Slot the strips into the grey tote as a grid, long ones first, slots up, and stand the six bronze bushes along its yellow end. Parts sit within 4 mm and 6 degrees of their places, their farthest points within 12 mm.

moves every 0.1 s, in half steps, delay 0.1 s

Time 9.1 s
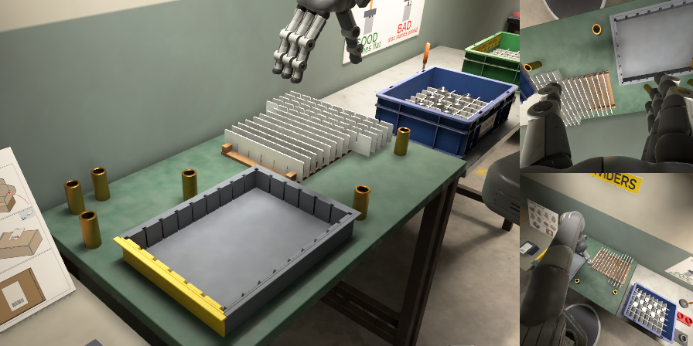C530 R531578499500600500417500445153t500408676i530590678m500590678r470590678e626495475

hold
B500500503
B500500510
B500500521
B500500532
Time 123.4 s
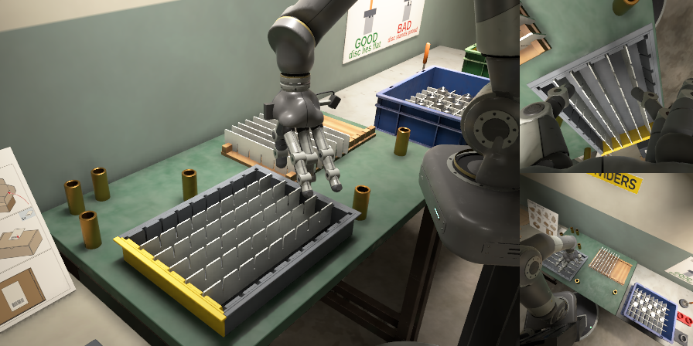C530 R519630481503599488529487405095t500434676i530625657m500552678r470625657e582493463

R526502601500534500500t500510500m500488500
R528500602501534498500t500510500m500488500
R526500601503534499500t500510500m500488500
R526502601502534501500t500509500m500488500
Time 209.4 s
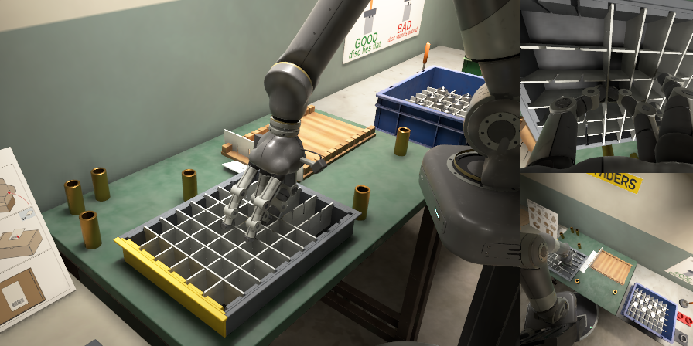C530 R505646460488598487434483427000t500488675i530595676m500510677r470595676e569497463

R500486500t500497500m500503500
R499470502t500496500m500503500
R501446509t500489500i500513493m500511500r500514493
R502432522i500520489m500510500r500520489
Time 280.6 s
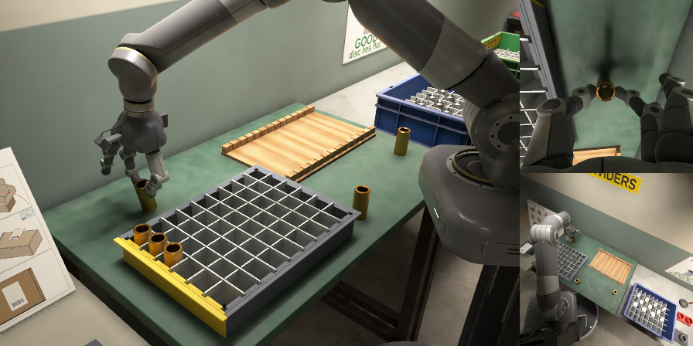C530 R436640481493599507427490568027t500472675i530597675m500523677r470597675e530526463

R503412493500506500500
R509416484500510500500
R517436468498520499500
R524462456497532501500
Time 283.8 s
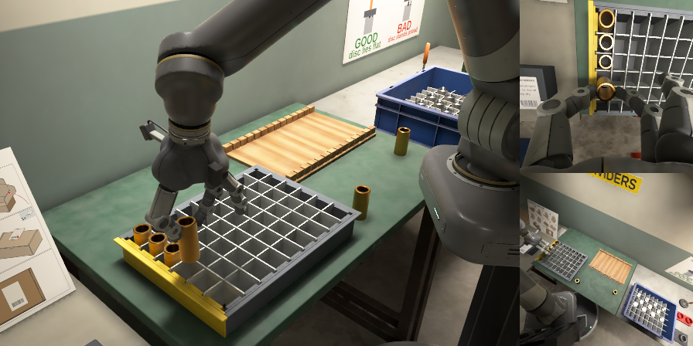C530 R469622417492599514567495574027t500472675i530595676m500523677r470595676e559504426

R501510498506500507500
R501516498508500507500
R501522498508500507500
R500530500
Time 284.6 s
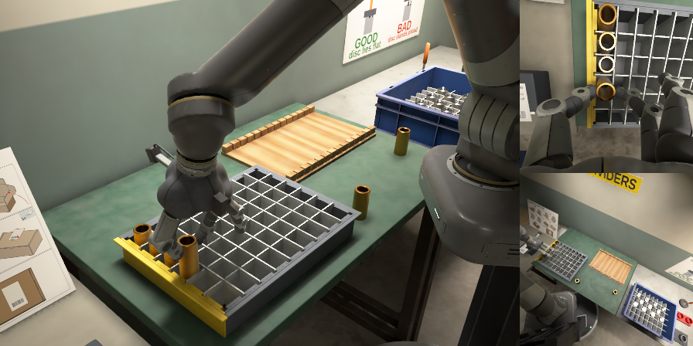C530 R469635417487597520567494574027t500472675i530595676m500523677r470595676e554508420

R502528501
R502520501
R500514500
R500506500
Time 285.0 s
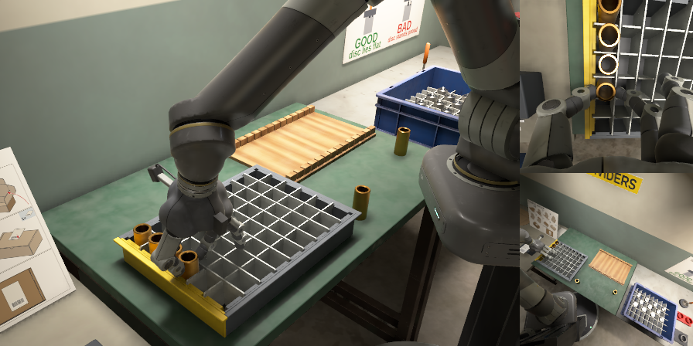C530 R469641417487597520567494574027t500472675i530595676m500523677r470595676e552510419

hold
hold
R500500500t500512497m500482494
Rt500499500m500499500
R500498500t500498500m500501500
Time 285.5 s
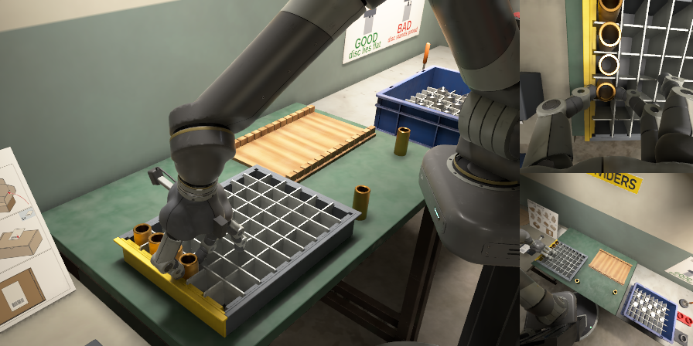C530 R469642417487597520567494574028t500472675i530595676m500523678r470595676e552510419

R500494500t500497500m500502499
R500484500t500496500m500502499e506492511
R503470503t500492500i500508496m500510500r500508496
R509452514500502500500t500491500i500517491m500511500r500517491
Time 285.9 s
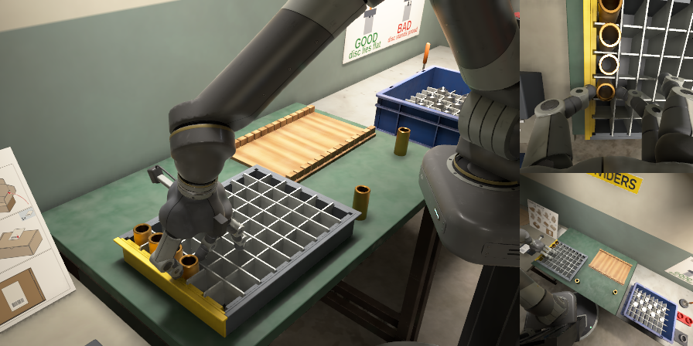C530 R469640417486597520567494574035t500469675i530595676m500526678r470595676e553509420

R519442527500506500500t500494500i500517490r500517490
R538452552499510497500t500497501i500516489m500504500r500516489
R552472575498514495500i500514489r500514489
R558490588497516497500i500511491r500511491
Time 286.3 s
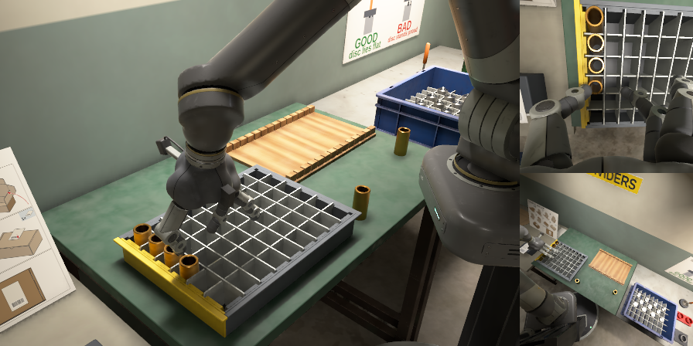C530 R476629426488597520571494570052t500461675i530615665m500536678r470615665e562502427

R561498591499518497500r500507494
R563500590500518496500i500504497r500504497
R561500589498518495500
R561500589497518497500
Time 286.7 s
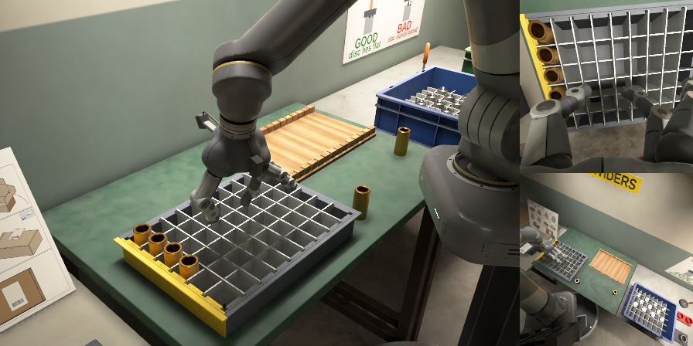C530 R489628445493598519579494560052t500461676i530625657m500536678r470624657e570496436

R563498590497518497500
R564498588498518495500
R564500588498518495500
R565500586499518497500
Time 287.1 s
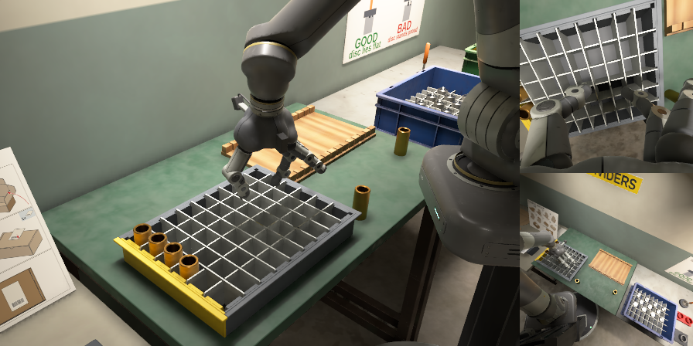C530 R503628465498599517587494549052t500461676i530625657m500536678r470625657e578493443

R567500585499518497500
R570500584497516497500
R568500583497518497500
R570500584499518497500
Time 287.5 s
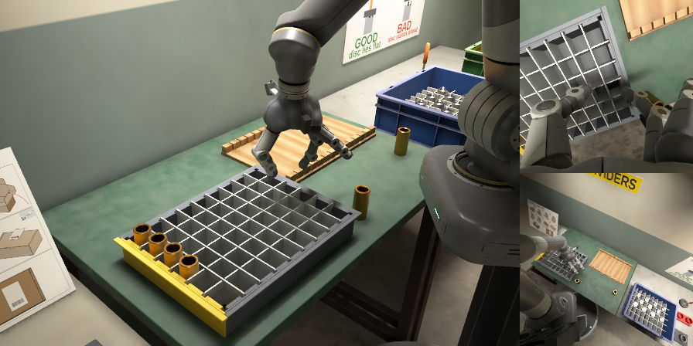C530 R518628484501599514592494537052t500461676i530625657m500536678r470625657e585491450

R572500583499518497500
R574500579497518497500
R574500579497518497500
R577500578498518495500
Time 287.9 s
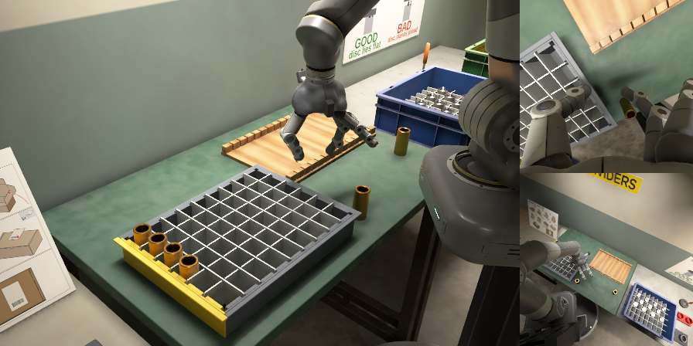C530 R535628501504599511597493525052t500461676i530625657m500536678r470625657e590490454

R577500576497518497500
R578500574499518497500
R580500575499516497500
R581500573497516497500
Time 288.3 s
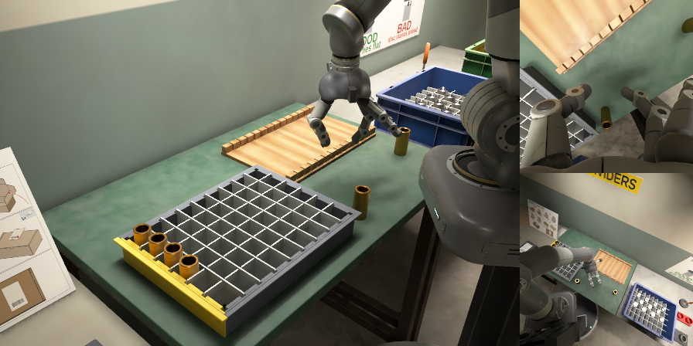C530 R552628518507599508599492512052t500461676i530625657m500536678r470625657e590491457

R581500571497518497500
R581500571498518499500
R582500569498518499500
R583500572497518497500
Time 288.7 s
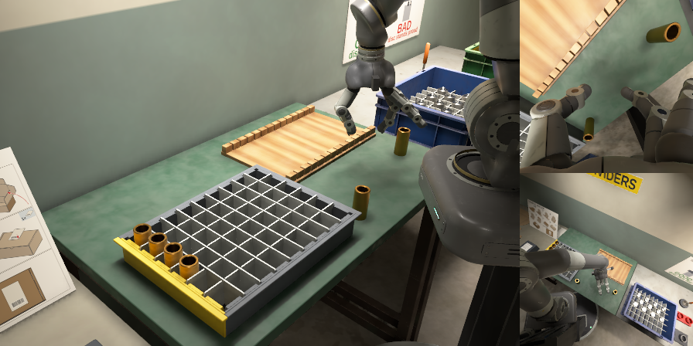C530 R570628534508600504600492499052t500461676i530625657m500536678r470625657e585492463

R581500571497518497500
R580500569498516499500
R579502566498516499500
R566506556498514499500
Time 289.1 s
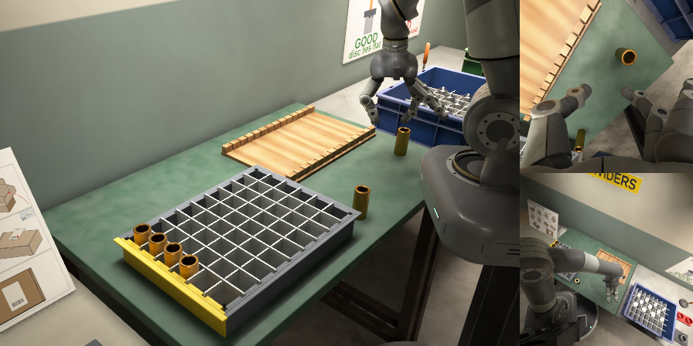C530 R589628549509600500599491486052t500461676i530625657m500536678r470625657e578497475

R549512543498510499500
R531514525500506500500
R514514512
R505508504501502498500
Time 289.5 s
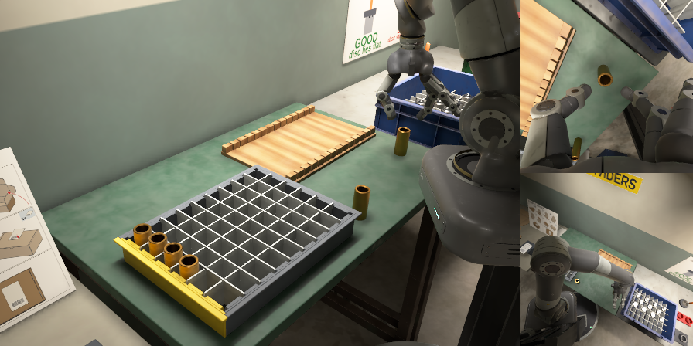C530 R598631557509600498597491479052t500461676i530625657m500536678r470625657e576500484

hold
hold
hold
R500518500t500505500m500495500
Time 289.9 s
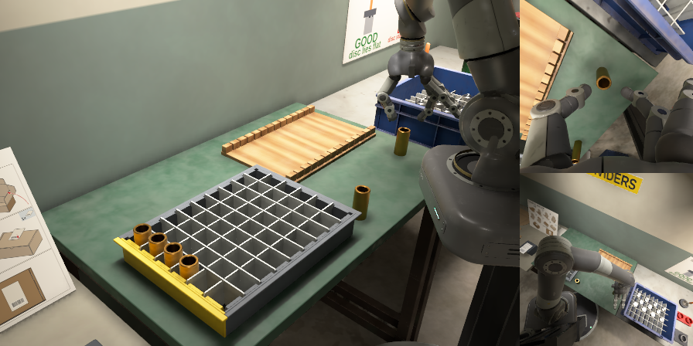C530 R599632557510599498597490479052t500461676i530625657m500536678r470625657e575501484

R498536499
R500546500t500505500
R500544500t500505500m500495500
R501532498502500501500t500505500m500496500
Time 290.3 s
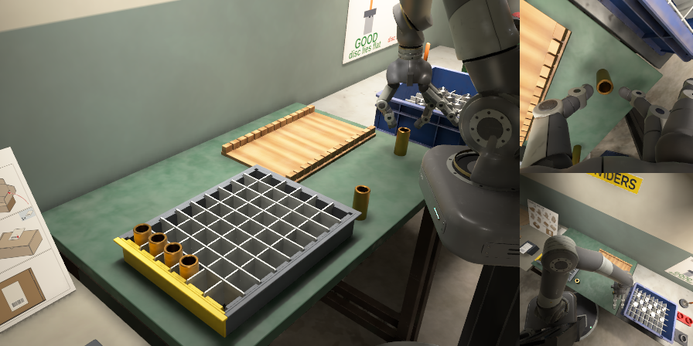C530 R599640557510599497597490479043t500466676i530625657m500532678r470625657e572504490

R498520499t500505500m500496500
R500508500t500505500m500496500
Rt500505500m500496500
Rt500500499m500496500
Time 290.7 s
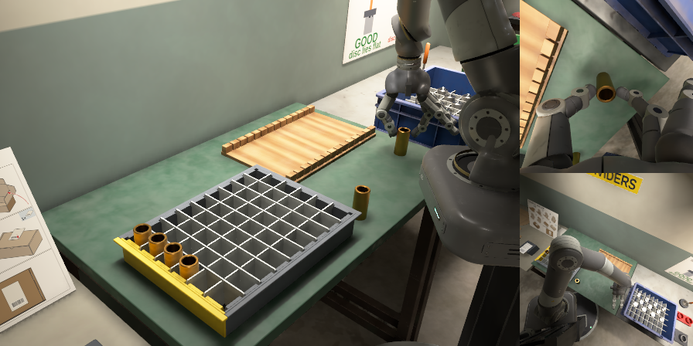C530 R598644557510599498597490479033t500471676i530625657m500527678r470625657e572505491

Rt500501500m500499500
Rt500510497i500498502m500486496r500497503
Rt500520493i500494505m500474490r500493506
Rt500526490i500492507m500466484r500493506
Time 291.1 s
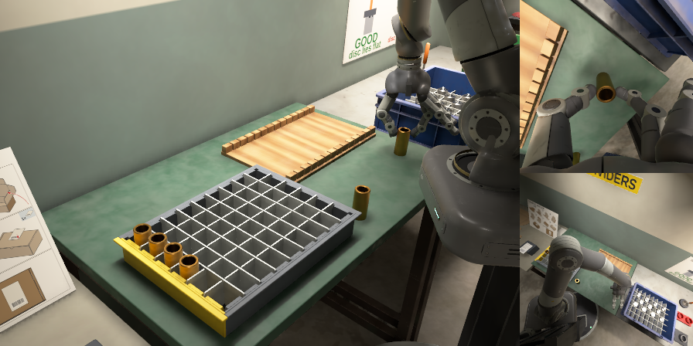C530 R598644557510600498597490479030t500472676i530624657m500524678r470624658e572505491

R500496500t500524490i500492506r500492506
R500486500t500524490i500492506m500466484r500492506
R500470500t500524491i500492506r500492506
R500444500i500492505r500492505
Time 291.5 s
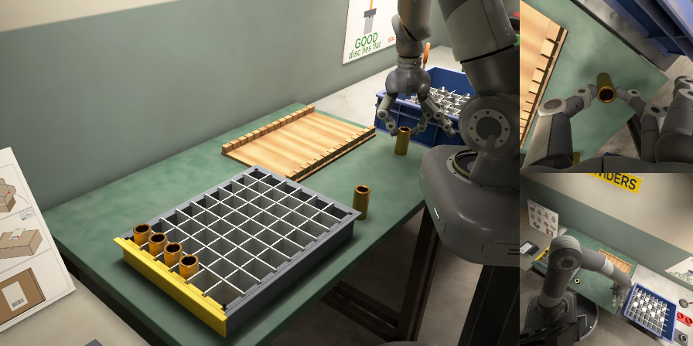C530 R599642557510600498597490479028t500473675i530614666m500524677r470614666e573504489

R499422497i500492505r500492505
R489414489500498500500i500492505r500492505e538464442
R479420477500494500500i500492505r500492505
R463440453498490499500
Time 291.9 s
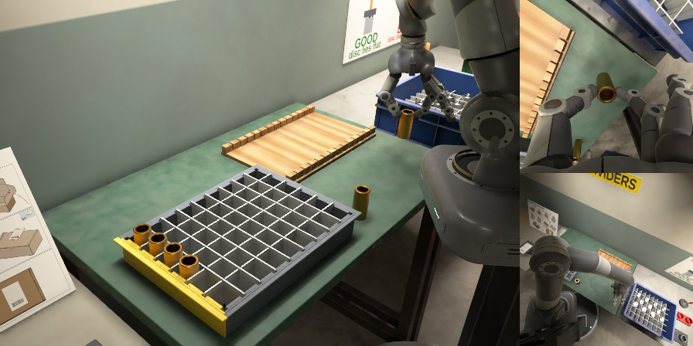C530 R597626556510600499597490480028t500473675i530605672m500524677r470604672e580496476

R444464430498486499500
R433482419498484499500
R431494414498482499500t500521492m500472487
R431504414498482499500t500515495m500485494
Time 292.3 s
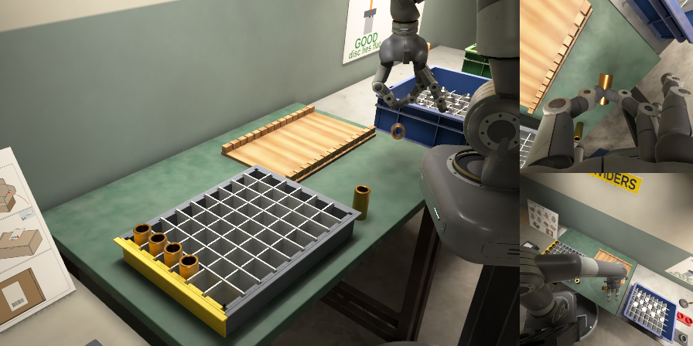C530 R585618541510599500599490490000t500486671i530600675m500504669r470600675e594490461

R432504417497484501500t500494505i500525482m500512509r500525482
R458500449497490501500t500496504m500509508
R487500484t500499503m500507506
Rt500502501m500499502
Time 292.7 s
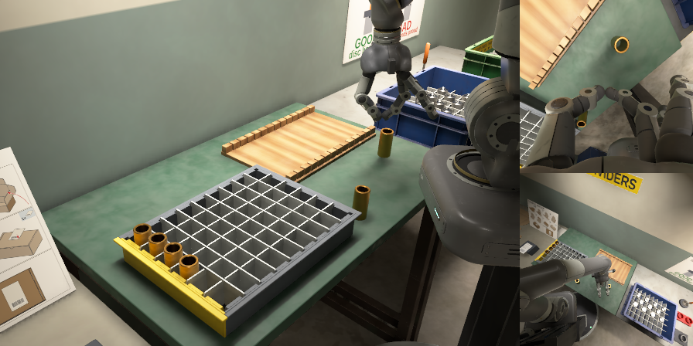C530 R573619527510599501599490500005t500483675i530620661m500512677r470620661e602489457

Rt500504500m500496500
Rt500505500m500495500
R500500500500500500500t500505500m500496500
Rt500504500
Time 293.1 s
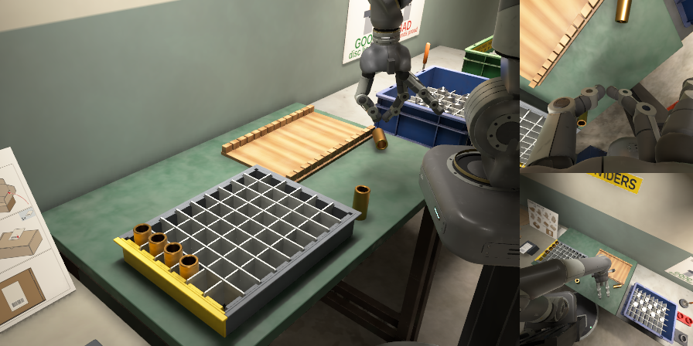C530 R573619527510600500600490500000t500487676i530624657m500509678r470624657e601490457

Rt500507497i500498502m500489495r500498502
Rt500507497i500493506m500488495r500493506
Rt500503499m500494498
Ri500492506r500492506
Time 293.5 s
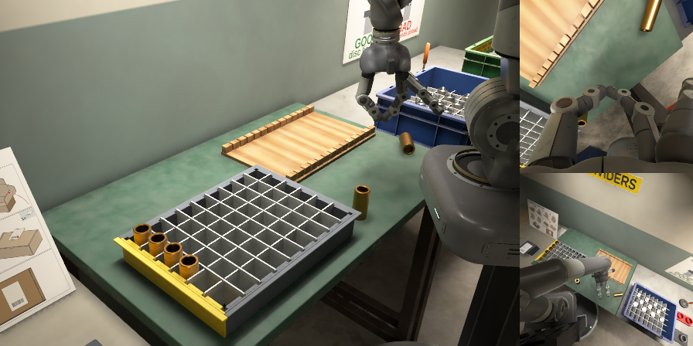C530 R573619527510599500599490500000t500489676i530621660m500508678r470621660e601490457

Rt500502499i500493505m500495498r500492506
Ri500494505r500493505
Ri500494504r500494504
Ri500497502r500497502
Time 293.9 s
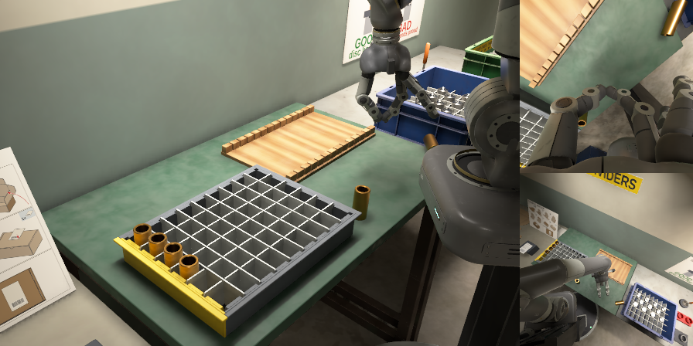C530 R573619527510599500599490500000t500488676i530614666m500508678r470612667e601490457

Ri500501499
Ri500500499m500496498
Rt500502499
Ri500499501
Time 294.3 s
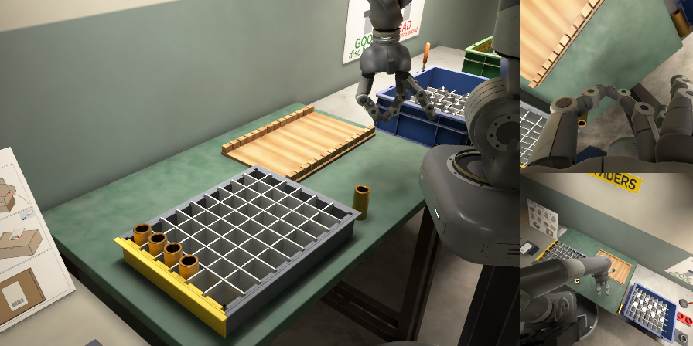C530 R573619527510599500599490500000t500488676i530611667m500508678r470610668e601490457

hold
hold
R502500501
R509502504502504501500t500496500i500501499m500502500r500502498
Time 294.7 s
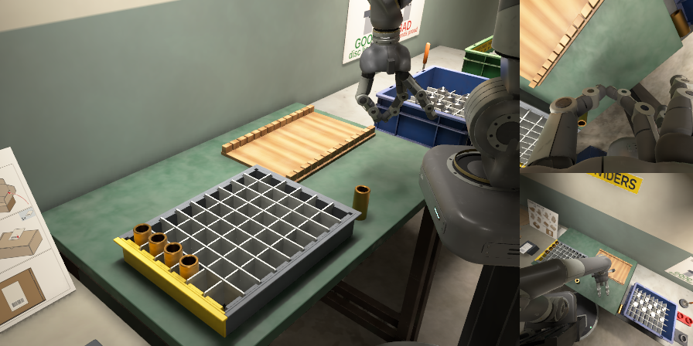C530 R573619527510599500599490500000t500488676i530611668m500508678r470610668e601490457

R520504508504508501500t500478502i500507495m500523503r500508494
R538508517506514500500t500463502i500512490m500537502r500513490
R553512528510520502500t500461500i500512490m500540500r500513490
R565514532513526501500t500470498m500532497
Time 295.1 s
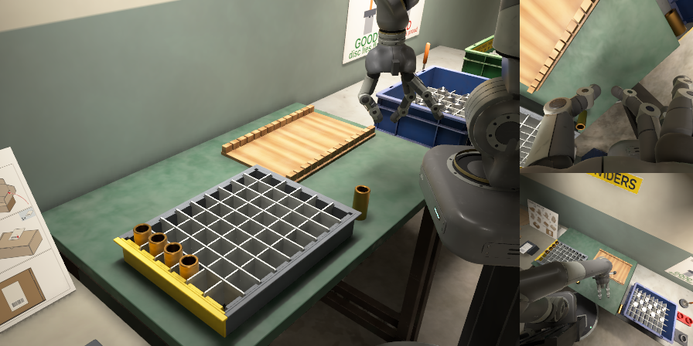C530 R580620530510600503599491492044t500465678i530619662m500533681r470619661e603489457

R569514532513528501500t500481498
R570514535513528499500m500509499r500501499
R569516536513528499500
R568516534514528497500t500499499m500501500
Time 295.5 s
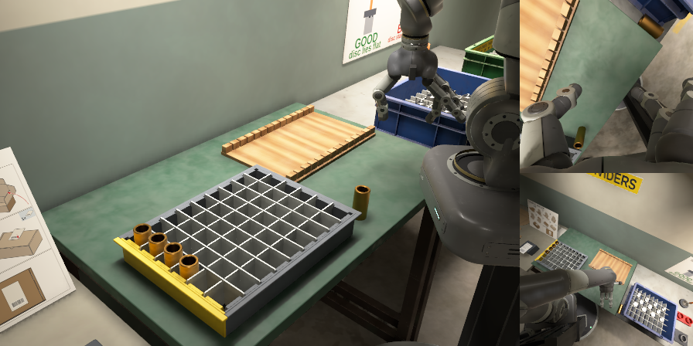C530 R595624538510599510595493470092t500442676i530624657m500557678r470625657e602490459

R570516535514528497500m500499500
R568518536514526497500
R568522536513526494500
R566526535513526494500
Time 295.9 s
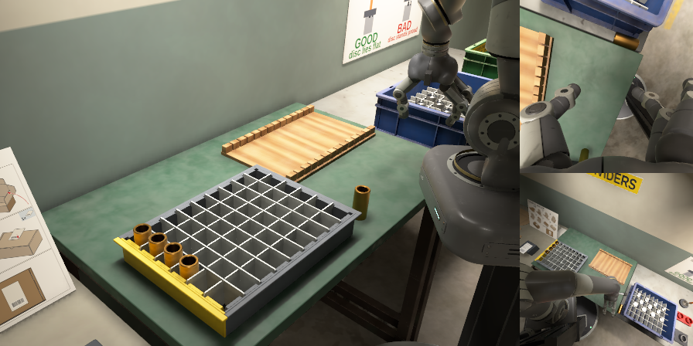C530 R610628545514597517587496451092t500442676i530624657m500557678r470625657e594491465

R563530536512524496500
R558536534510522496500
R550542531509518495500
R539550526506512496500
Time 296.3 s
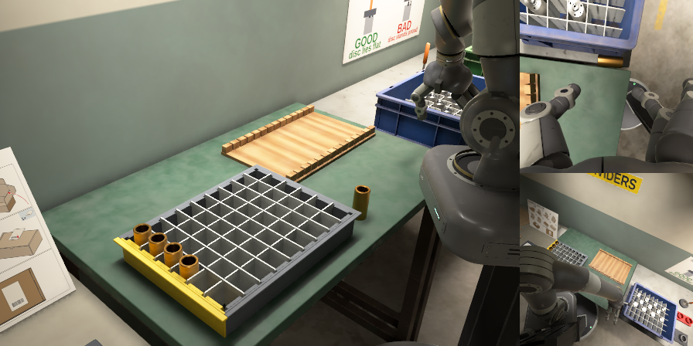C530 R624635553521595521576498435092t500442675i530624657m500557678r470625657e585496478

R530554523503508497500
R519554516
R510550513
R507536509
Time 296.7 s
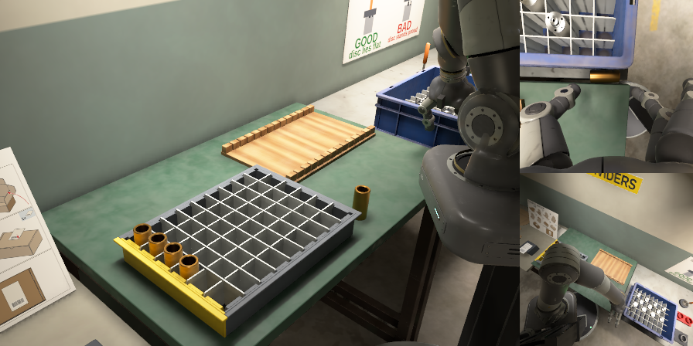C530 R630647557524595522573497432092t500442675i530624657m500557678r470625657e585502493

R505520504
R502508501
hold
hold
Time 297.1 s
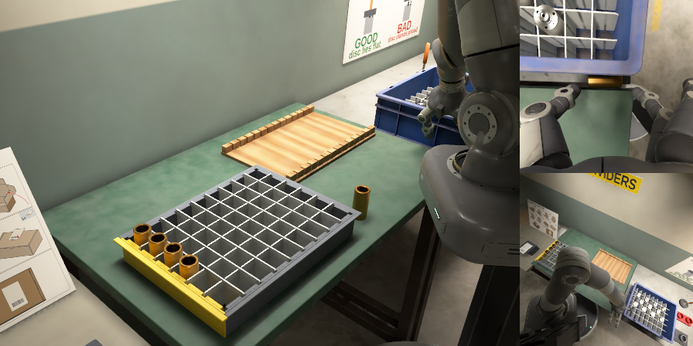C530 R631651558524595522573498432092t500442675i530624657m500557678r470625657e586503496

R501510503502498501500
R505522504
R506528507500498500500
R505528509501496498500
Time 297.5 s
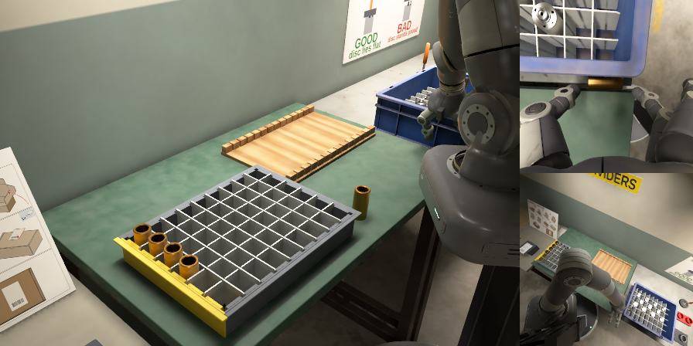C530 R632654559523594523574498433092t500442675i530624657m500557678r470625657e588505500

R506526507
R505522504
R505520504
R504518506
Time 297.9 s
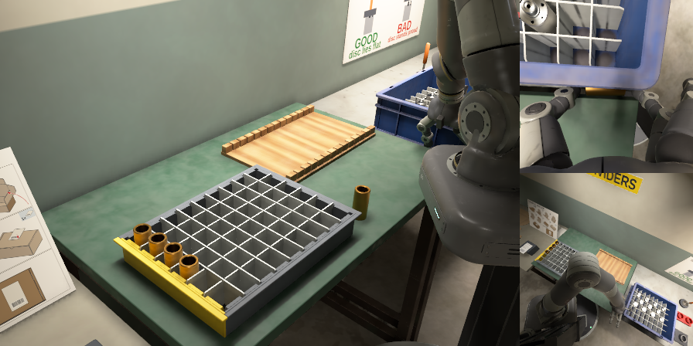C530 R633659561524594524575498434092t500442675i530624657m500557678r470625657e590508505

R505518504
R503516503
hold
hold
